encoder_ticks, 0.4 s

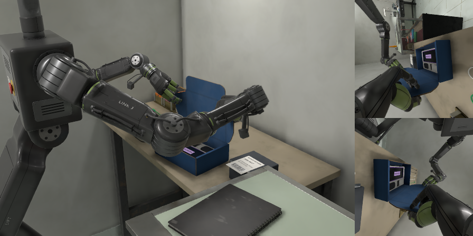R joints 53 45 -39 66 114 -82 -139, 577 -247 984, 61 47 -64, -62 79 0, 0, tips 15 33 123, 17 51 124, 7 43 72, -10 40 64, -21 39 57. L joints 41 33 -41 102 77 -57 -90, 533 46 979, 71 -30 -64, 40 92 1, 21, tips 14 -25 124, 24 -54 125, 7 -67 125, -10 -40 66, -22 -39 60. Torso joints 460. Base. Camera -165 -1206 1495, 45 81 -38, 87 -50 -3
2652,2558,1601,2800,3350,1116,468,0,15,33,123,17,51,124,7,43,72,-10,40,64,-21,39,57,2519,2422,1585,3210,2920,1399,1019,21,14,-25,124,24,-54,125,7,-67,125,-10,-40,66,-22,-39,60,460,0,0,2048

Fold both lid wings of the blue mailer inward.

2525,2657,1629,3060,3285,1374,697,0,18,57,113,22,28,112,7,43,67,-10,40,59,-20,39,55,2462,2387,1567,3347,2588,1401,1355,0,17,-52,115,21,-43,120,6,-56,121,-10,-40,63,-21,-39,57,460,0,0,2048
